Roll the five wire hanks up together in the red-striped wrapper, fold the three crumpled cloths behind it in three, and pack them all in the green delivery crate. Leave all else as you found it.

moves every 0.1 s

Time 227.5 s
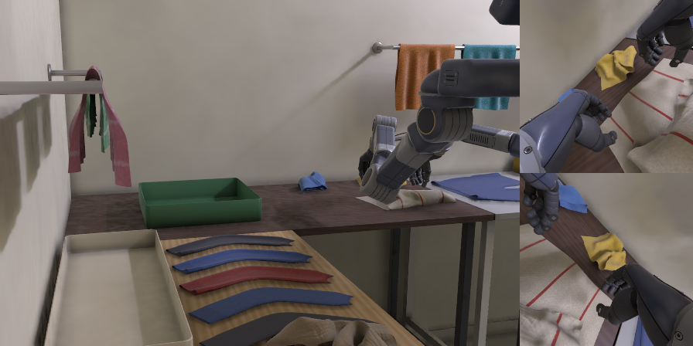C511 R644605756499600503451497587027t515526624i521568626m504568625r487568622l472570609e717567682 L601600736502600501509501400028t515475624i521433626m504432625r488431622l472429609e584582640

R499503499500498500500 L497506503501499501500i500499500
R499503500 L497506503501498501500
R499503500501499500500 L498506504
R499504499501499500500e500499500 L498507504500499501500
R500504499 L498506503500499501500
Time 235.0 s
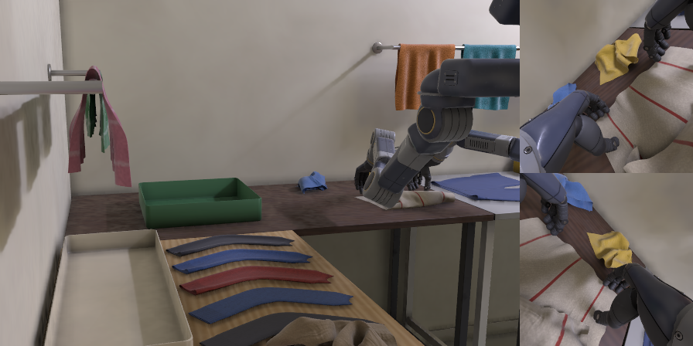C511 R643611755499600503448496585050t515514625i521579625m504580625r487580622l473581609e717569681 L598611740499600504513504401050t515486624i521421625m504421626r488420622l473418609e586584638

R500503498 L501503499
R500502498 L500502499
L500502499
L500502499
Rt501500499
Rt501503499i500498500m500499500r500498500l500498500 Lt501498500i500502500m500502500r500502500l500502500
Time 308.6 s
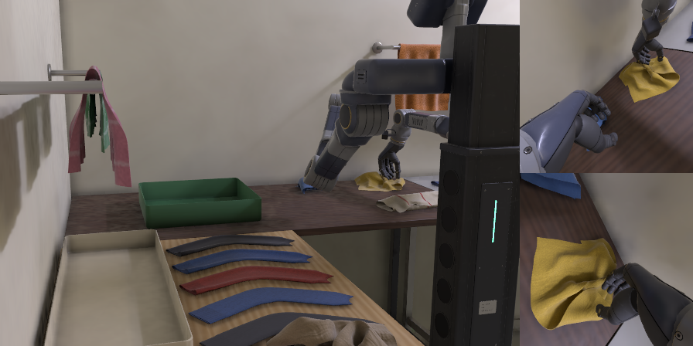C511 R628607794528596490438526574029t515525624i521569626m504569626r487570622l473572609e667555712 L574584753509600500500500400035t515478625i521428625m504428625r487427621l473425609e547580669

R497498496502487498500e502499500
R498498497503487498500e503499501
R498497498503488498500
R498498497502488498500
R498498496502488498500
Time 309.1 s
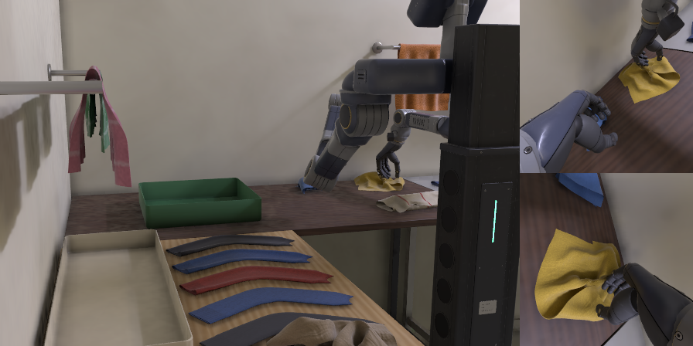C511 R627606794532595500425525561029t515525624i521569626m504569626r487570622l473572609e669555712 L574584753509600500500500400035t515478625i521428625m504428625r487427621l473425609e547580669

R499499496502487498500
R500499496502488498500
R500499496502489499500
R500500496502491499500
R499499497501494499500
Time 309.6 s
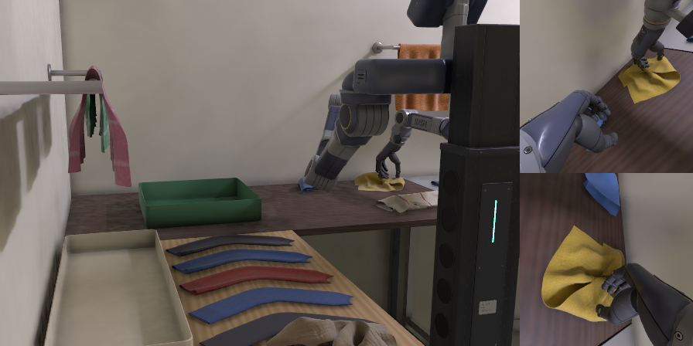C511 R627606793534593512414526543029t515525624i521569626m504569626r487570622l473572609e671558711 L574584753509600500500500400035t515478625i521428625m504428625r487427621l473425609e547580669

R500499498500496500500
R500499498500498500500
hold
hold
hold
R501496499500501501500t500494500i500505500m500505500r500505500l499505500 L502500500501502501500t500505500i500495500m500496500r500496500l500496500
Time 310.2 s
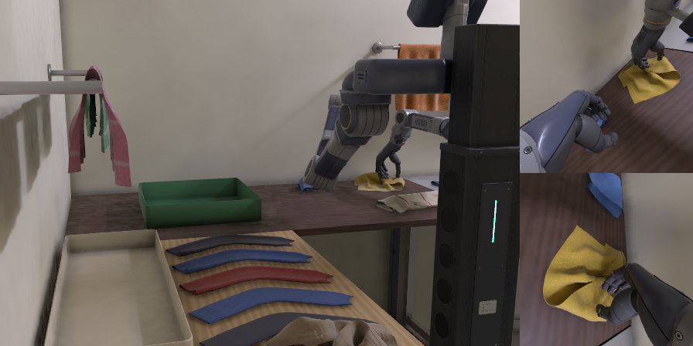C511 R627606793534593512413526541029t515525624i521569626m504569626r487570622l473572609e671558711 L574584753509600500500500400035t515478625i521428625m504428625r487427621l473425609e547580669

R502492499500502502500 L505501501502503501500
R504487498499504504500 L510502503503506501500
R507483497498505506500l500501500 L513502504505508501500t500501500
R512480496498507508500 L517503506506510501500m500499500
R516480494498508509500 L520503507507512501500
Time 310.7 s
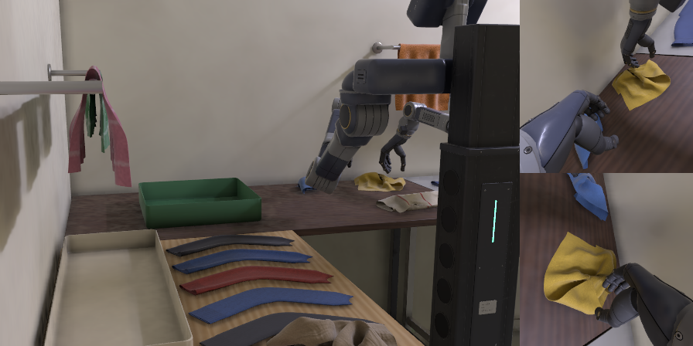C511 R630599792526596508414519548040t515519624i521574626m504574626r487575622l472577609e676558711 L580585756507600506487507401044t515483625i521424625m504424625r487423621l473422609e548581668

R521482491498509510500 L522504508507513501500
R525485489498509511500 L523505508508513500500
R529487487498510511500e529512488 L524505509508513499500
R530488486498510511500 L526506510508513499500
R531488486498510511500 L528506510508514499500
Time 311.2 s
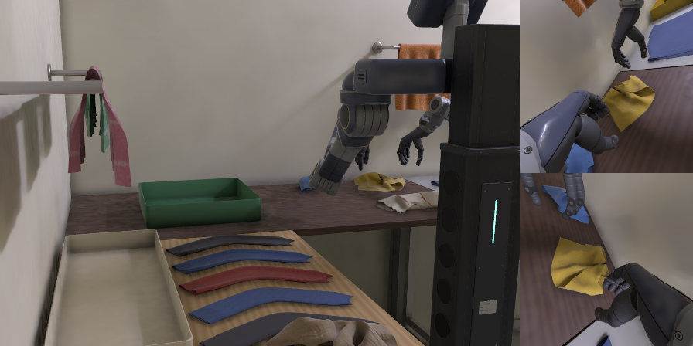C511 R645591786505600501423503563040t515519624i521574626m504574626r487575622l472577609e691564705 L595589763511598519461522410044t515483625i521423625m504423625r487423621l473422609e551583668

R531489485497510511500 L528506510509514498500
R530489485497509511500 L528506510509513498500
R528489485498509510500 L527507510508513498500
R525490484499508509500 L528507511508513498500
R520491483499506508500 L528506511509513498500
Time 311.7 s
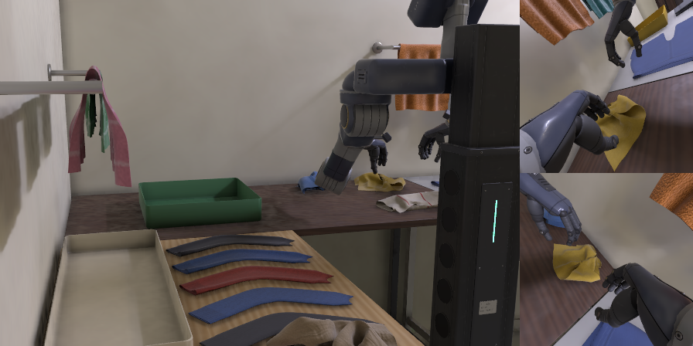C511 R660585778485599499435491575040t515519624i521574626m504574626r487575622l472577609e701572695 L611592770520593530441536427044t515483625i521423625m504423625r487423621l473422609e555582670

R515492482499504506500 L528506510509513498500
R511493480500504504500 L526506510508513498500
R509494479501503503500e508510485 L523505509507512499500
R508494480501502503500e508508485 L520504507506510499500
R507495480500502503500 L515503504505507499500
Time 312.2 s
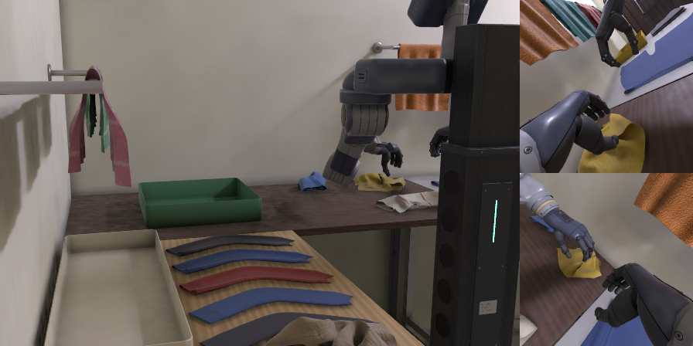C511 R665582768477597501441486579040t515519624i521574626m504574626r487575622l472577609e706579686 L624595776529588537429545446044t515483625i521423625m504423625r487423621l473422609e561578674

R507495480500502503500 L509502502504505499500
R506495482500502503500
R505495485500501502500 L500499500
R503496489501501501500
R502497493
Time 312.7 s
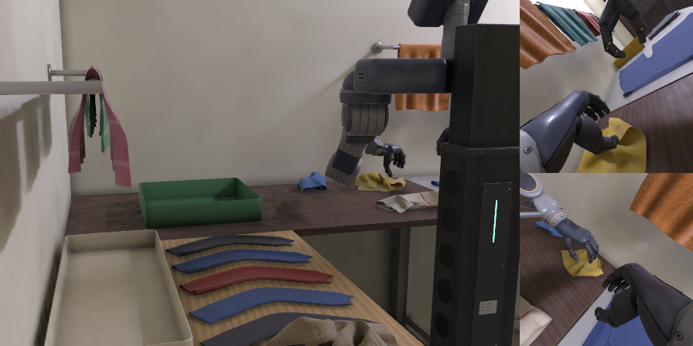C511 R668580761474596502444483581040t515519624i521574626m504574626r487575622l472577609e707583680 L626596777530587538427547450044t515483625i521423625m504423625r487423621l473422609e563577675

R500499496500500501500
hold
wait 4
L499499498
R499499499
L498499498
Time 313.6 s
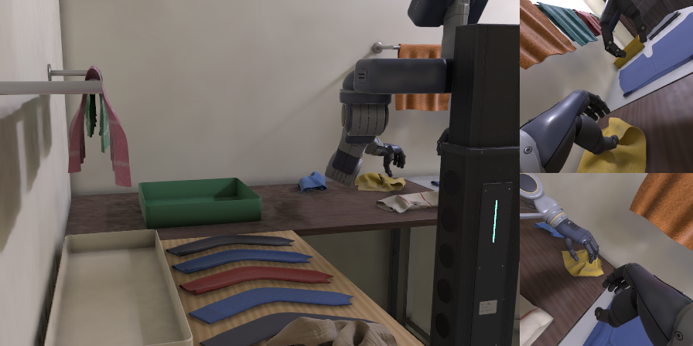C511 R668580760473596502444482581040t515519624i521574626m504574626r487575622l472577609e707584679 L626596776530587538427547450044t515483625i521423625m504423625r487423621l473422609e563577675

hold
hold
L500500498
L501502498
L502505499
L503507499
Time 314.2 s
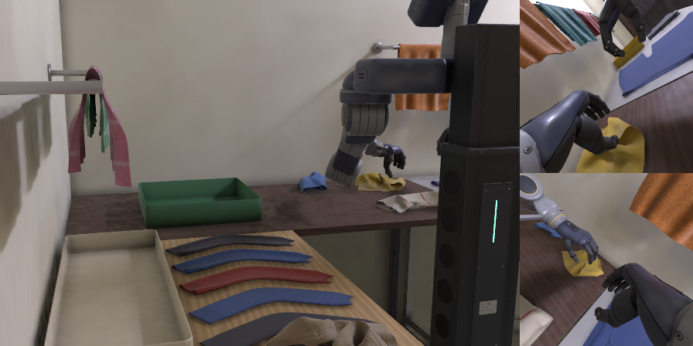C511 R668580760473596502444482581040t515519624i521574626m504574626r487575622l472577609e707584679 L626597776530587538427547450044t515483625i521423625m504423625r487423621l473422609e563577674

L504509498
L504512497
L504512498
L505511499
L505509499
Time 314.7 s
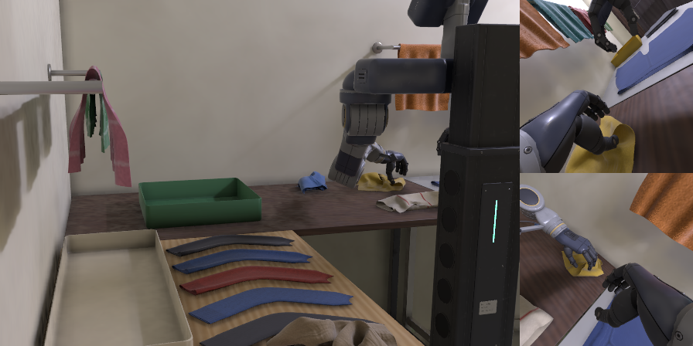C511 R668580760473596502444482581040t515519624i521574626m504574626r487575622l472577609e707584679 L629603776530587538428547450044t515483625i521423625m504423625r487423621l473422609e566578674

L505508499
L504506501
L505504502
L506503502
L506502503
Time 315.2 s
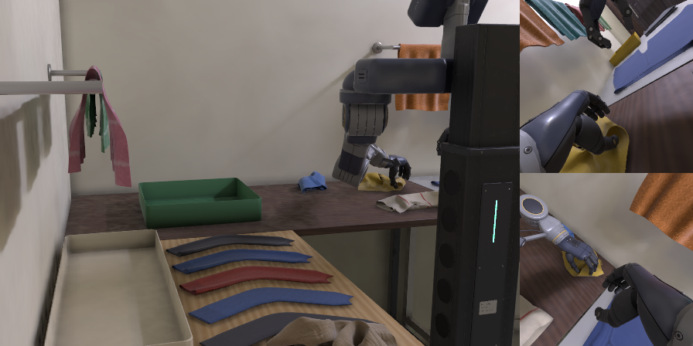C511 R668580760473596502444482581040t515519624i521574626m504574626r487575622l472577609e707584679 L632607777530587538428547449044t515483625i521423625m504423625r487423621l473422609e569577675

L506500504
L506499504
L504499505
L503498505
L501499505
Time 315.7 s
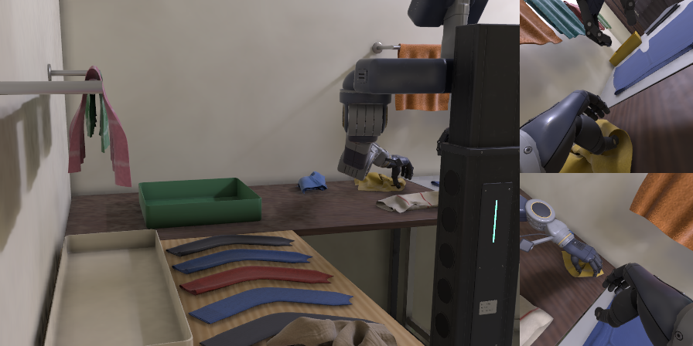C511 R668580760473596502444482581040t515519624i521574626m504574626r487575622l472577609e707584679 L634608781530587538428547449044t515483625i521423625m504423625r487423621l473422609e573573677

L498498506
L497498506
L496498505
L496498504
L496498503
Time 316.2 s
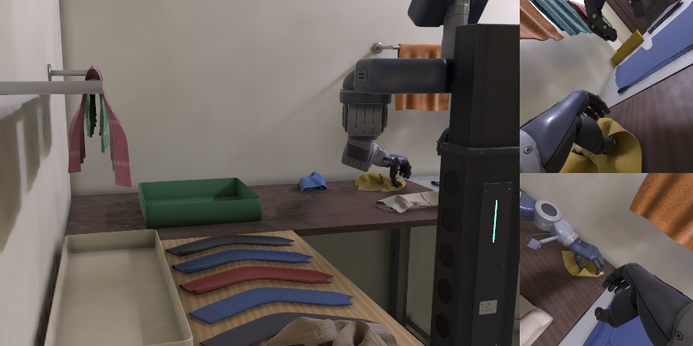C511 R668580760473596502444482581040t515519624i521574626m504574626r487575622l472577609e707584679 L633608785530587538428547449044t515483625i521423625m504423625r487423621l473422609e576567681

L497497502
L498498501
L499498499500501500500
L499499498
hold
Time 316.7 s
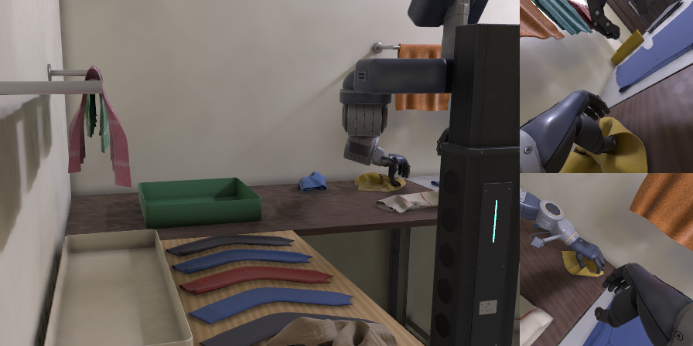C511 R668580760473596502444482581040t515519624i521574626m504574626r487575622l472577609e707584679 L633607786530588538427547450044t515483625i521423625m504423625r487423621l473422609e577563682

hold
hold
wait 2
L498498497
hold
hold
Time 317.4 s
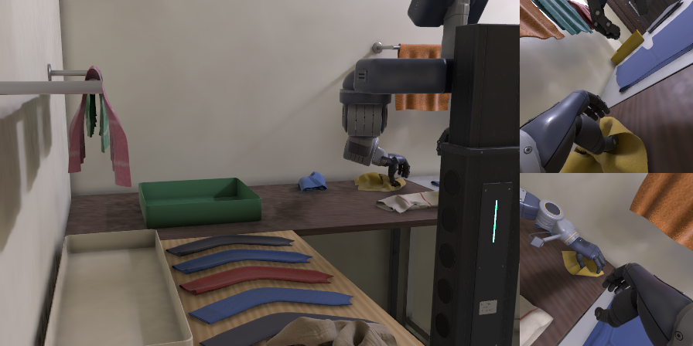C511 R668580760473596502444482581040t515519624i521574626m504574626r487575622l472577609e707584679 L632607786530588538427547450044t515483625i521423625m504423625r487423621l473422609e577563682

hold
L499498497500499500500
L499496497
L499495498501498499500
L499494498
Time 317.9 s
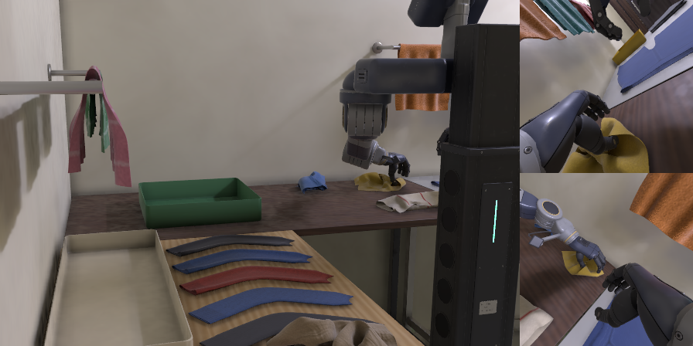C511 R668580760473596502444482581040t515519624i521574626m504574626r487575622l472577609e707584679 L633606786530587538428547449044t515483625i521423625m504423625r487423621l473422609e576565681

L498493498501497499500
L498491499501496499500
L499492500501496499500
L499492501502496499500
L498494502502495499500
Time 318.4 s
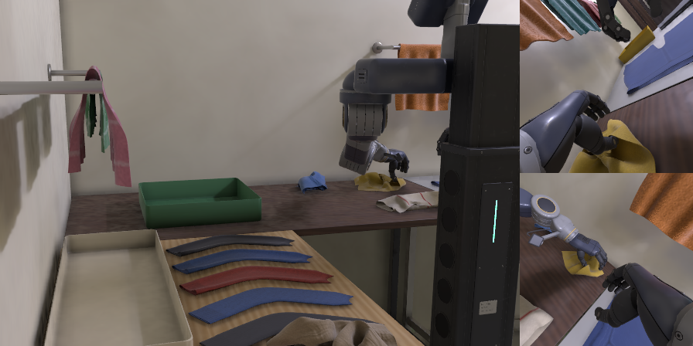C511 R668580760473596502444482581040t515519624i521574626m504574626r487575622l472577609e707584679 L632602787529586543433550445044t515483625i521423625m504423625r487423621l473422609e574569679

L497495503502494499500
L496496504502494499500
L496497504502494500500
L497497504502494500500
L498497503502495500500e498498501
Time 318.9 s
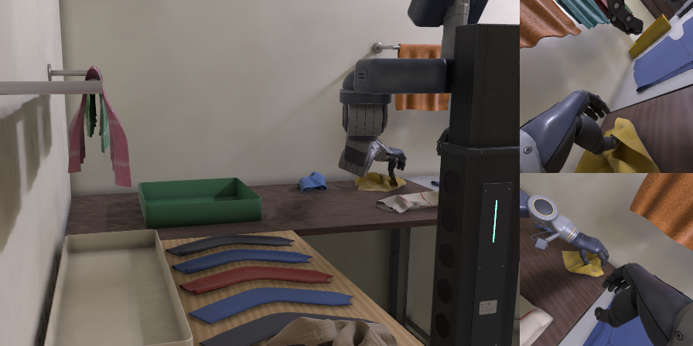C511 R668580760473596502444482581040t515519624i521574626m504574626r487575622l472577609e707584679 L630601790524584548440552439044t515483625i521423625m504423625r487423621l473422609e573571679

L498498502501497500500
L498498501501498500500
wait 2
L499498498
hold
L499499498t500495500i500504500m500504500r500504500l500505500
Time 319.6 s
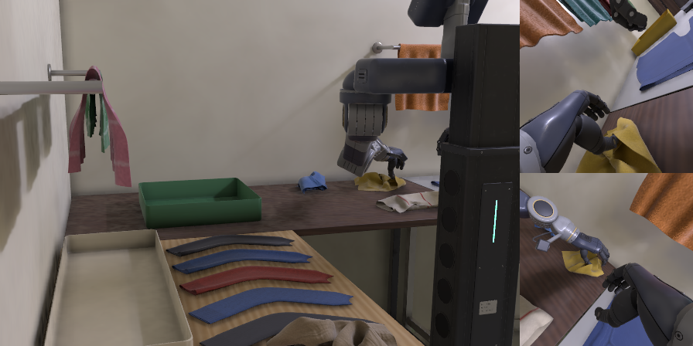C511 R668580760473596502444482581040t515519624i521574626m504574626r487575622l472577609e707584679 L630601791523584550442553438044t515482625i521424625m504424625r487423621l472422609e573570679

L499501498t500494500m500505500r500505500
L498504497i500504500m500505500l500505500
L498503496t500495500i500504500m500505500r500504500l500505500
L497501496t500495500i500504500m500505500r500504500l500505500
L497500496t500495500i500504500m500505500r500504500l500505500
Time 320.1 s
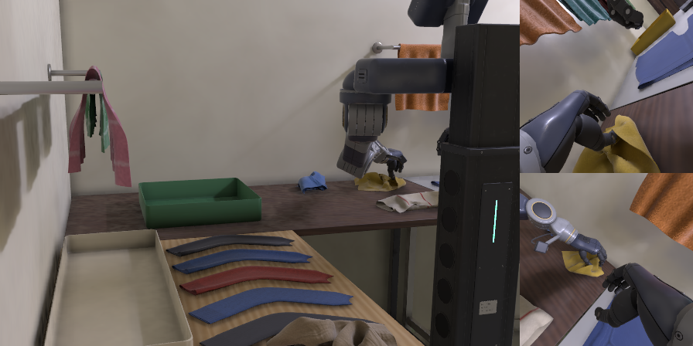C511 R668580760473596502444482581040t515519624i521574626m504574626r487575622l472577609e707584679 L629602791523584550442553438028t515474625i521431625m504432625r487431621l472431609e572571678

L497501496t500495500i500504500m500505500r500504500l500505500
L498500496t500495500i500504500m500505500r500504500l500505500
L498500496t500495500i500504500m500505500r500504500l500505500
L498500496t500495500i500504500m500505500r500504500l500505500
L497500496t499495500i500504500m500505500r500504500l500505500
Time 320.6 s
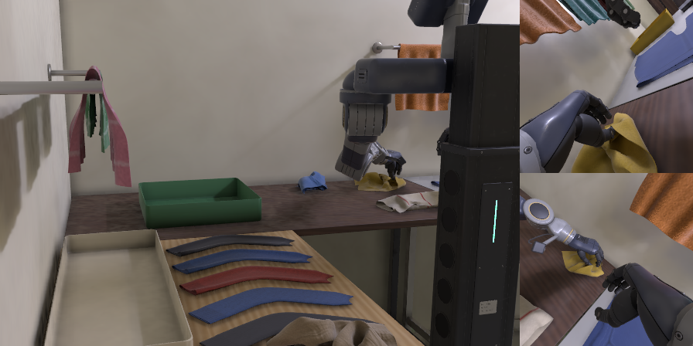C511 R668580760473596502444482581040t515519624i521574626m504574626r487575622l472577609e707584679 L628603790523584550442553439013t516466625i521437625m504440625r487437621l472439609e571573677

L497500497t499495500i500504500m500505500r500504500l500505500
L497501497t500494500i500504500m500505500r500504500l500505500
L498501496t500494500i500505500m500505500r500504500l500505500
L498500496t500494500i500505500m500505500r500504500l501505500
L497500496t500493500i500505500m500505500r500504500l501505500
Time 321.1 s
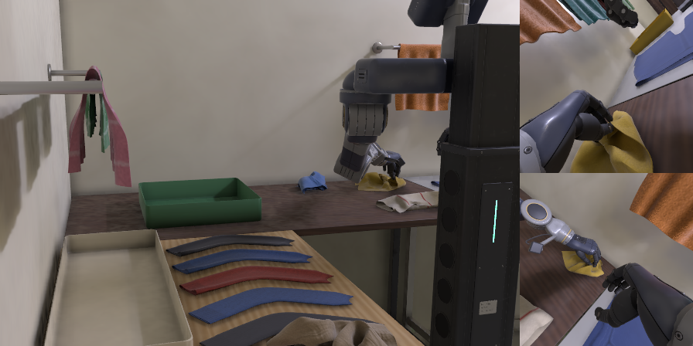C511 R668580760473596502444482581040t515519624i521574626m504574626r487575622l472577609e707584679 L627604789523584550442553438000t515458625i521444626m504448625r487443621l472447609e570575676

L497500496i500505500m500505500r500505500l500505500
L498500497t500495499i500506500m500505500r500505500
Li500508499r500505500l500502500
Li500509497r500505500
Lt501487496m500503498r500504500
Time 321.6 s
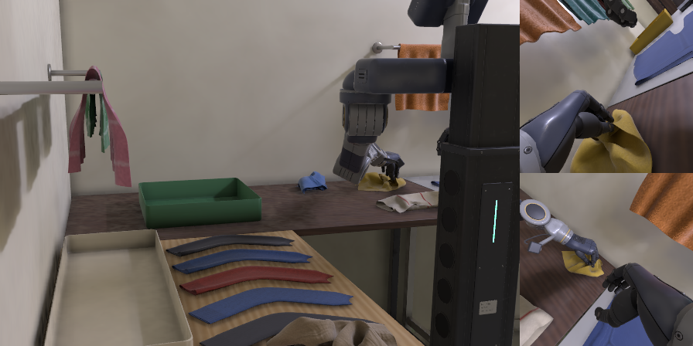C511 R668580760473596502444482581040t515519624i521574626m504574626r487575622l472577609e707584679 L627605788523584550442553438000t514459626i522446627m504452626r487451622l472451609e569575676

Lt502480493i499511496m501504497
Lt502475491i498513495m501506497
hold
hold
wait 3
L499497498
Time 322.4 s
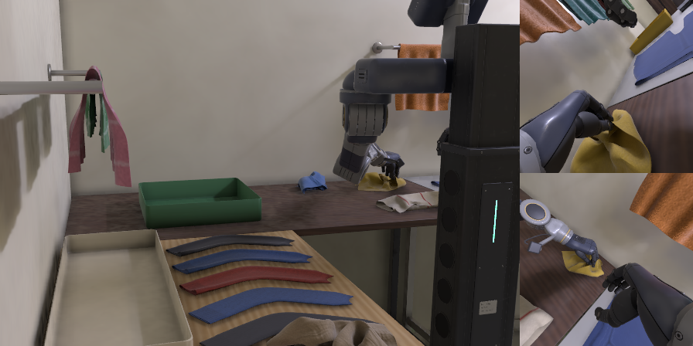C511 R668580760473596502444482581040t515519624i521574626m504574626r487575622l472577609e707584679 L627605788523584550442553438000t514456625i521444627m504453626r487453621l472451609e569575676

L499495498500499499500
L498491497
L497488496499499500500
L497486495499499500500
L497484495499498499500
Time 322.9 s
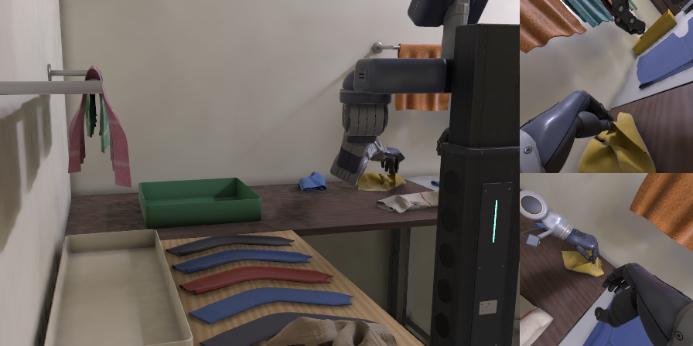C511 R668580760473596502444482581040t515519624i521574626m504574626r487575622l472577609e707584679 L626599787523584549443553437000t514456625i521444627m504453626r487453621l472451609e567576675

L496482495
L495481495499498499500
L494479493499497499500
L494476491500495499500
L492473489500494498500
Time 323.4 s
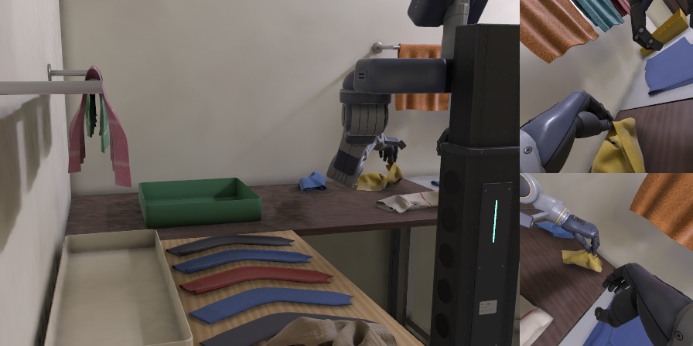C511 R668580760473596502444482581040t515519624i521574626m504574626r487575622l472577609e707584679 L624588784522584550448553433000t514456625i521444627m504453626r487453621l472451609e564578674

L490471487500493498500
L489470487500492499500
L490470487499492499500
L490470487499493498500
L490469487500493498500
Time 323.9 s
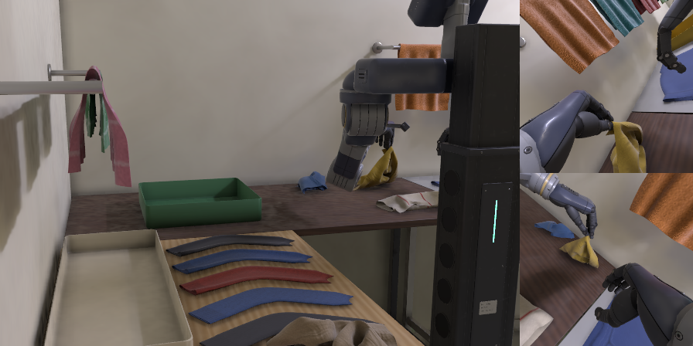C511 R668580760473596502444482581040t515519624i521574626m504574626r487575622l472577609e707584679 L618572777518584552460554426000t514456625i521444627m504453626r487453621l472451609e564580672

L490470487500492499500
L490470486500492499500
L490470486500493499500
L488470487500493499500
L487471486500492498500e498493506
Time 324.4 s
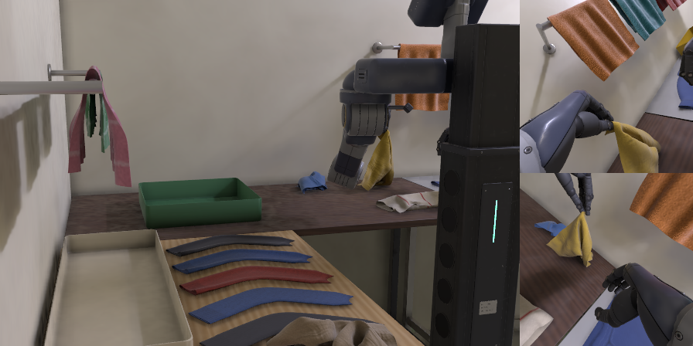C511 R668580760473596502444482581040t515519624i521574626m504574626r487575622l472577609e707584679 L612556770512583554472555421000t514456625i521444627m504453626r487453621l472451609e564579673

L486472486500492498500
L485472486500492498500
L485473486500492499500
L485473485501492499500
L485473485501492498500
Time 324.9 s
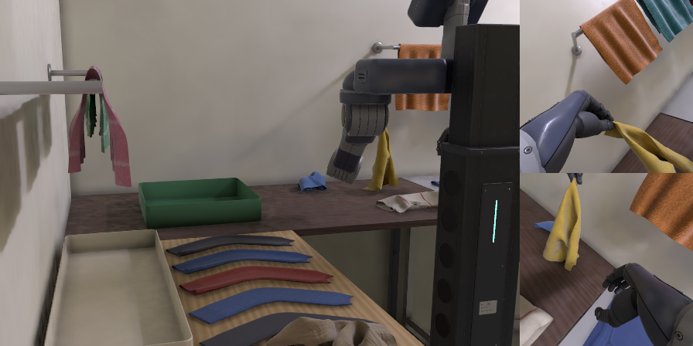C511 R668580760473596502444482581040t515519624i521574626m504574626r487575622l472577609e707584679 L605543764507583556485556419000t514456625i521444627m504453626r487453621l472451609e564575676

L485473486501492498500
L486473486500492499500
L487476487500493499500
L489479489501494499500
L491485492500496499500
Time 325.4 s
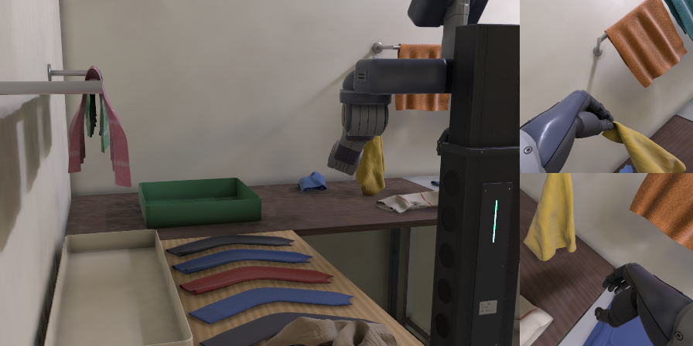C511 R668580760473596502444482581040t515519624i521574626m504574626r487575622l472577609e707584679 L598529757501582557498557418000t514456625i521444627m504453626r487453621l472451609e565570680

L494491495500497499500
L497495497
hold
hold
hold
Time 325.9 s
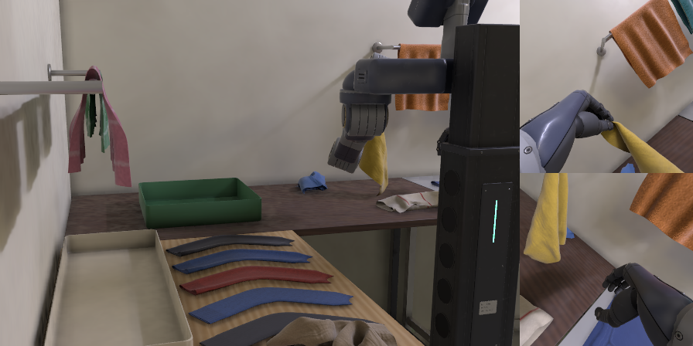C511 R668580760473596502444482581040t515519624i521574626m504574626r487575622l472577609e707584679 L597528756501582557500557418000t514456625i521444627m504453626r487453621l472451609e565568680

hold
hold
L499500499
hold
L499500499
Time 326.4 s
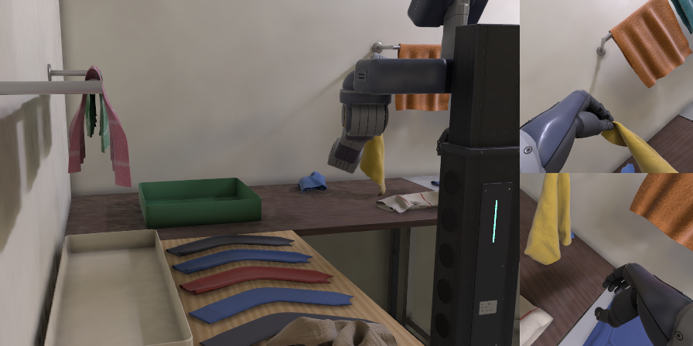C511 R668580760473596502444482581040t515519624i521574626m504574626r487575622l472577609e707584679 L597528756501582557500557418000t514456625i521444627m504453626r487453621l472451609e565568680

hold
hold
hold
hold
hold
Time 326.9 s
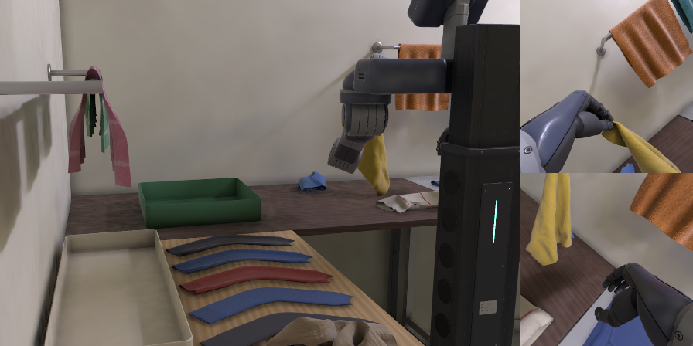C511 R668580760473596502444482581040t515519624i521574626m504574626r487575622l472577609e707584679 L597528756501582557500557418000t514456625i521444627m504453626r487453621l472451609e565568680

hold
hold
hold
hold
hold
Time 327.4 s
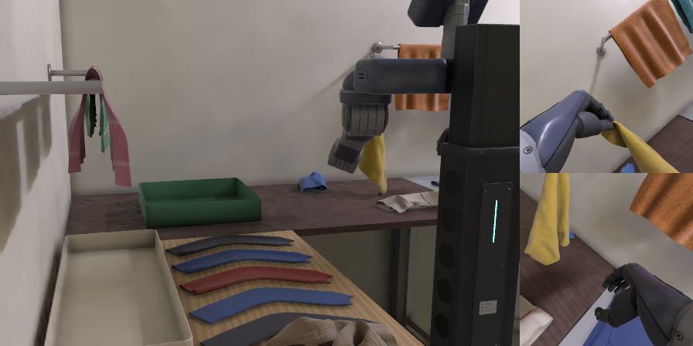C511 R668580760473596502444482581040t515519624i521574626m504574626r487575622l472577609e707584679 L597528756501582557500557418000t514456625i521444627m504453626r487453621l472451609e565568680

hold
hold
hold
hold
hold
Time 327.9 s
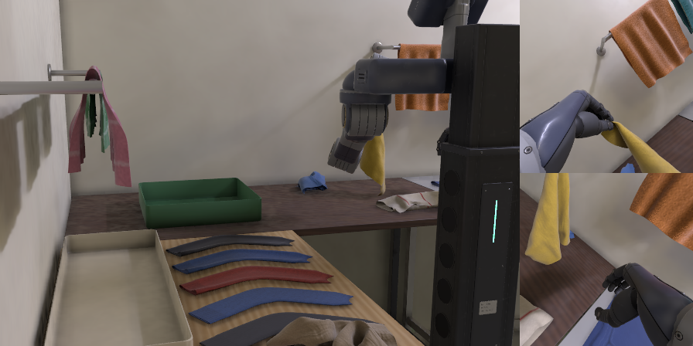C511 R668580760473596502444482581040t515519624i521574626m504574626r487575622l472577609e707584679 L597528756501582557500557418000t514456625i521444627m504453626r487453621l472451609e565568680

hold
hold
hold
hold
hold
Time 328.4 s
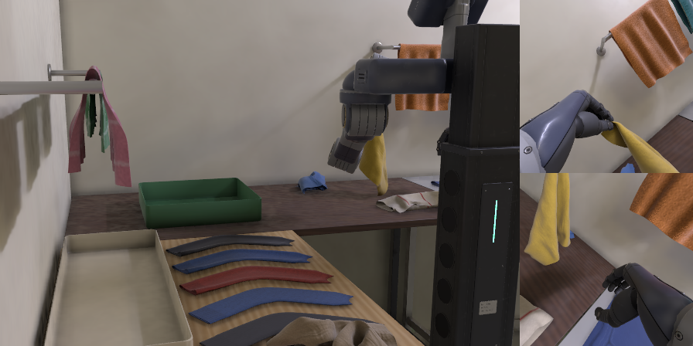C511 R668580760473596502444482581040t515519624i521574626m504574626r487575622l472577609e707584679 L597528756501582557500557418000t514456625i521444627m504453626r487453621l472451609e565568680

hold
hold
hold
hold
hold
hold
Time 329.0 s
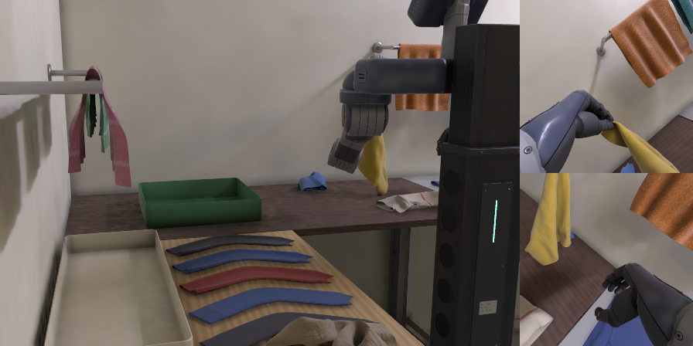C511 R668580760473596502444482581040t515519624i521574626m504574626r487575622l472577609e707584679 L597528756501582557500557418000t514456625i521444627m504453626r487453621l472451609e565568680

hold
hold
hold
hold
hold
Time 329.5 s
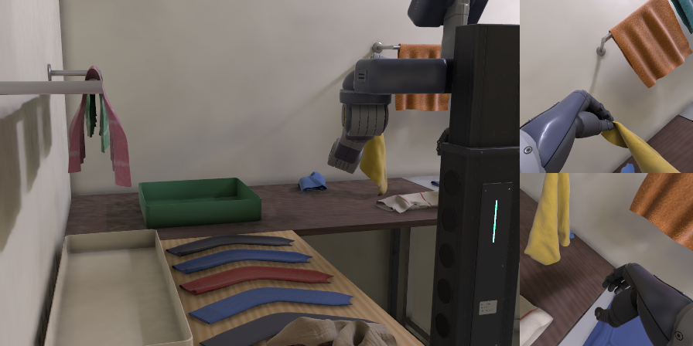C511 R668580760473596502444482581040t515519624i521574626m504574626r487575622l472577609e707584679 L597528756501582557500557418000t514456625i521444627m504453626r487453621l472451609e565568680

hold
hold
hold
hold
R499499499 L499499498500501501500
R498499499499500500500 L499499498500503502500
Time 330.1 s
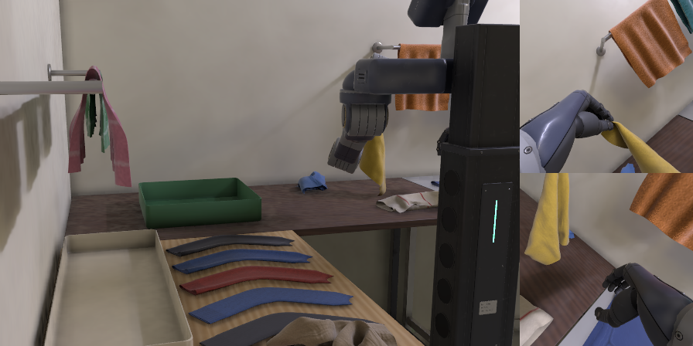C511 R668580760473596502444482581040t515519624i521574626m504574626r487575622l472577609e707584679 L597528756500582557499557418000t514456625i521444627m504453626r487453621l472451609e565568680

R497499500499500501500 L499499498501505503500
R496499500499500502500 L499499497501507505500
R495499500499499502500 L499499497501509506500
R494499501498499503500 L500498497502510506500
R493499501498499503500 L500498496502511507500
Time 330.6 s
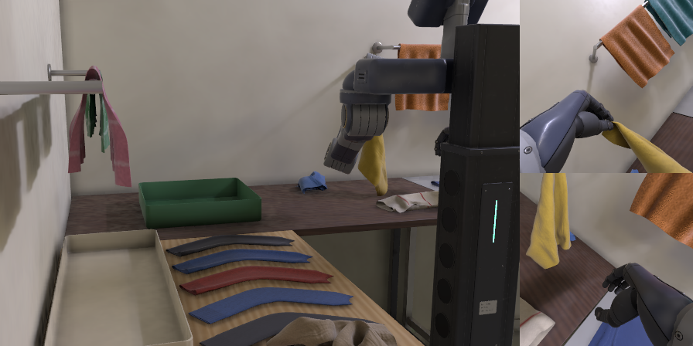C511 R666580760470595500444483581040t515519624i521574626m504574626r487575622l472577609e706583681 L597528756501581558485558420000t514456625i521444627m504453626r487453621l472451609e562569680

R492499501498499503500 L500498496501511507500
R491500502497499504500 L499498496501511507500
R491500502497500505500 L499498497501511507500
R491499502497500505500 L499498497502511507500
R490499502497499505500 L500498496502511507500
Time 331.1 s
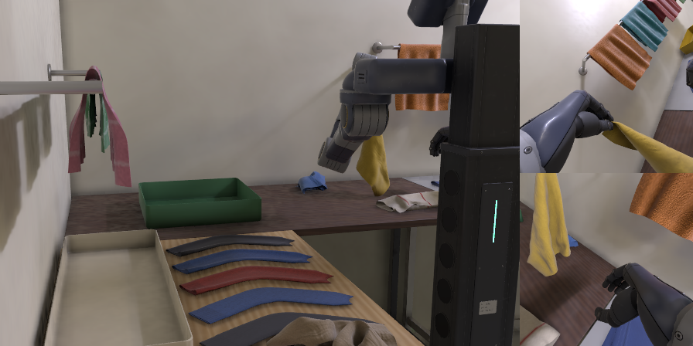C511 R661580762462592494444483581040t515519624i521574626m504574626r487575622l472577609e704583683 L597527754502580561458556428000t514456625i521444627m504453626r487453621l472451609e557568680

R489499502497499505500 L500498496501511507500
R489499502497499505500 L499498497501511507500
R490499502497499505500 L499499497501511507500
R490500502497499505500 L500499497501511507500
R490500502497499505500 L500498496502511507500
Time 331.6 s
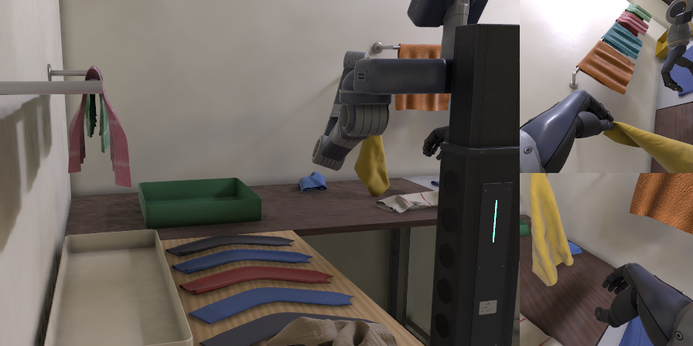C511 R656580763454588488444482581040t515519624i521574626m504574626r487575622l472577609e702582685 L597526753503579562439551439000t514456625i521444627m504453626r487453621l472451609e553566680

R490499502497499505500 L500498496502511507500
R491499502497499504500 L499498496501511507500
R492499502497499503500 L499498497501511507500
R493500501498499503500 L500499497501511507500
R494500500498500503500 L500499496501510507500
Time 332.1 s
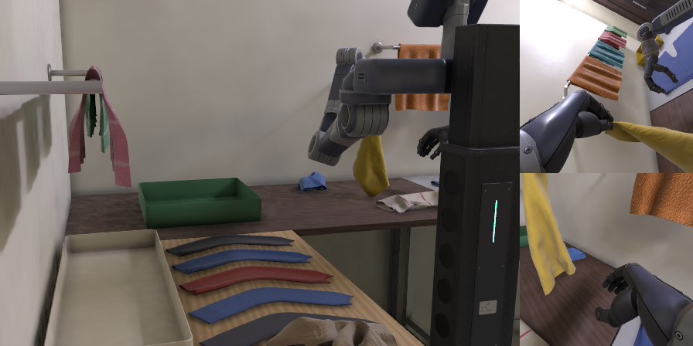C511 R651580765448583481443483581040t515519624i521574626m504574626r487575622l472577609e700581688 L598526752506578563420541456000t514456625i521444627m504453626r487453621l472451609e550563681

R495500500498500503500 L499498496501509506500
R495499500 L499498497501508505500
R496499500500500501500 L500499498501506504500
R498499500500500501500 L500499498501504502500
L500499498500502501500
